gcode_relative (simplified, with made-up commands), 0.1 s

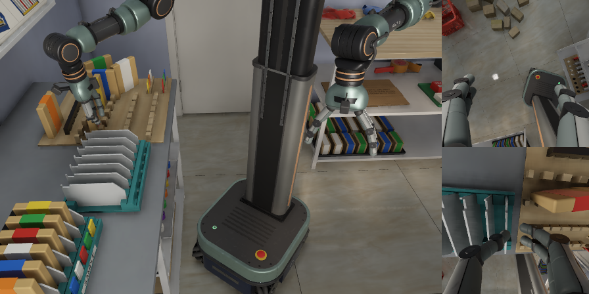R 403 -363 140, -17 1 -99, -70 -71 11, 15, tips 0 -17 146, 12 15 147, -12 16 146. L 203 309 221, 16 16 -98, 21 -97 -12, 126, tips 0 75 145, 12 -74 147, -12 -74 147. Base. Camera 881 442 741, -62 -44 -65, -58 82 0

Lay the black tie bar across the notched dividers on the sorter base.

T1 G91 G1 X0.3 Y-22.6 Z5.5 A-0.7 B-0.7 C6.3 S23.2
